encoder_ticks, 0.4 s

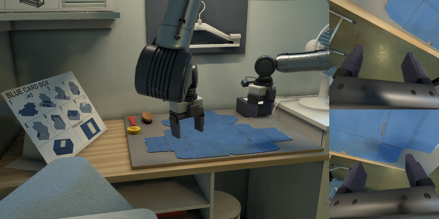R joints -37 18 -28 124 -1 -81 37, 117 -150 138, 1 6 -100, -9 -99 -6, 76. L joints -19 35 -43 122 13 -82 40, 163 176 138, -1 -6 -100, -19 -98 6, 76. Torso joints 605. Base. Camera -497 815 479, 74 -61 -28, -64 -77 -2
1627,2249,1734,3459,2036,1121,2471,76,1835,2451,1559,3439,2201,1115,2507,76,605,0,0,2048

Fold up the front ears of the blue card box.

1626,2249,1733,3459,2034,1122,2472,76,1833,2452,1559,3440,2201,1116,2507,76,605,8,15,1917
